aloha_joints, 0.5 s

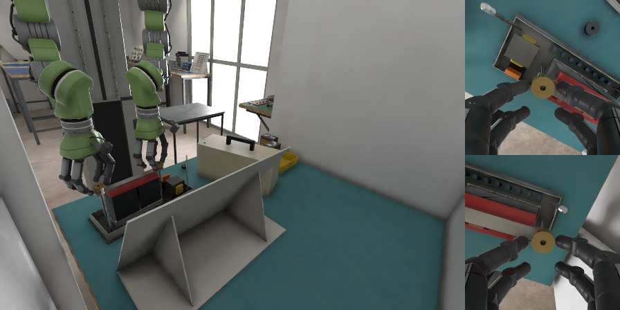R joints 5 -14 49 68 134 129 -164, 470 -234 141, 0 0 -100, 38 -92 0, 31, tips 19 -24 147, 18 23 147, -18 23 146, -18 -23 146. L joints -34 3 40 57 137 124 -66, 461 -58 141, 0 0 -100, 55 -84 0, 31, tips 18 24 147, 18 -24 146, -18 -23 147, -18 24 146. Torso joints 836. Base. Camera 1054 -349 494, -59 67 -45, 72 69 7
[-0.591, 0.051, 0.700, 0.996, 2.388, 2.168, -1.160, 0.25, 0.018, 0.024, 0.147, 0.018, -0.024, 0.146, -0.018, -0.023, 0.147, -0.018, 0.024, 0.146, 0.094, -0.246, 0.853, 1.185, 2.336, 2.248, -2.866, 0.25, 0.019, -0.024, 0.147, 0.018, 0.023, 0.147, -0.018, 0.023, 0.146, -0.018, -0.023, 0.146, 0.836, 0.000, 0.000, 0.000]

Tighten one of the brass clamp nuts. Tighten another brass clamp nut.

[-0.590, 0.051, 0.701, 0.996, 2.389, 2.168, -1.161, 0.07, 0.018, 0.012, 0.144, 0.018, -0.010, 0.143, -0.018, -0.010, 0.144, -0.018, 0.011, 0.144, 0.093, -0.246, 0.853, 1.186, 2.336, 2.249, -2.864, 0.18, 0.018, -0.020, 0.147, 0.018, 0.021, 0.147, -0.018, 0.016, 0.146, -0.018, -0.016, 0.146, 0.836, 0.000, 0.000, 0.000]
